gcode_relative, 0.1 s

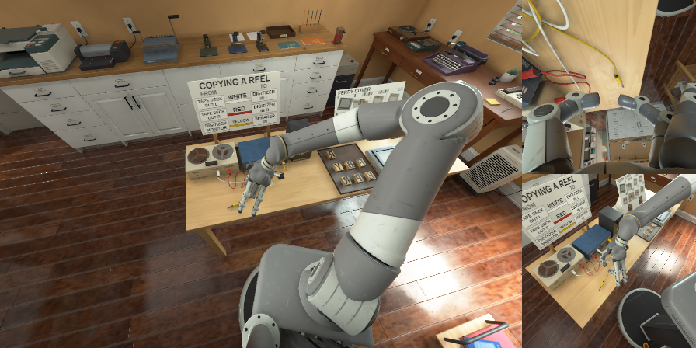R 410 300 96, -17 46 -87, -98 -17 11, 27, tips 0 -26 158, 30 125 157, 0 24 160, -30 125 157. Camera 11 169 811, 56 10 -82, 17 -98 0

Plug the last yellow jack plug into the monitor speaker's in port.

G91 G1 X-12.3 Y13.0 Z-9.4 A0.5 B-0.7 C4.1 S27.0
